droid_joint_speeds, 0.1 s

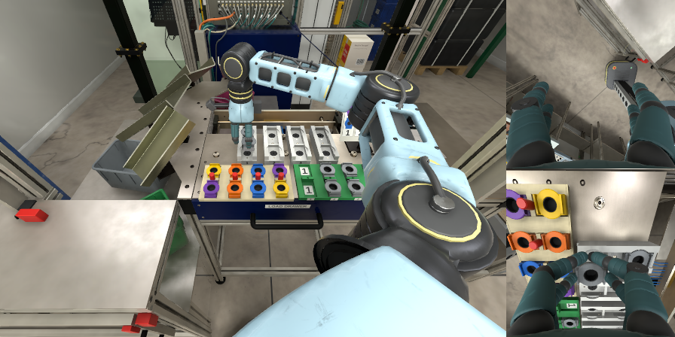R joints 85 64 -81 91 88 -94 68, 500 -359 88, 0 0 -100, 76 -66 0, 3, tips 19 -11 128, 19 8 126, -19 29 131, -19 -28 131. L joints 8 145 1 69 -39 115 -102, 328 465 448, 0 0 -100, 0 -100 0, 112, tips 19 66 131, 19 -66 131, -19 -66 131, -19 66 131. Torso joints 706. Base. Head -42 48. Camera 111 -52 505, 50 -45 -75, -67 -74 0

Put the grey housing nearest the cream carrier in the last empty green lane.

[-0.08, 0.62, 0.06, 0.76, 0.08, 0.02, 0.15, 0.97, 0.000, 0.000, 0.000, 0.000, 0.000, 0.000, 0.000, 0.000, 0.000, 0.000, 0.000, 0.000, 0.01, 0.00, 0.00, 0.00, 0.00, 0.00, 0.00, 0.00, 0.000, 0.000, 0.000, 0.000, 0.000, 0.000, 0.000, 0.000, 0.000, 0.000, 0.000, 0.000, 0.000, 0.000, 0.000, 0.00, 0.00, 0.00]
